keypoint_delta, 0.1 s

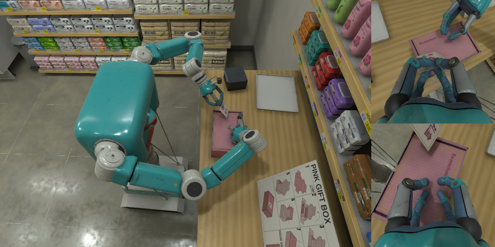R 191 930 549, -18 73 66, 82 48 -31, 26, tips 0 -19 123, 20 0 124, 0 20 124, -21 0 124. L 120 863 666, 58 68 -44, 7 -58 -81, 7, tips 0 10 122, 7 0 119, 0 -10 123, -6 0 118. Base. Camera 1891, -4 84 54, 100 5 0

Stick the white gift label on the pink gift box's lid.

R501506499489495503510508494t500499499i500500500m500513503r492500502 L517486531480520508485510504t500500500i497500499m500500500r504500498 B500500500
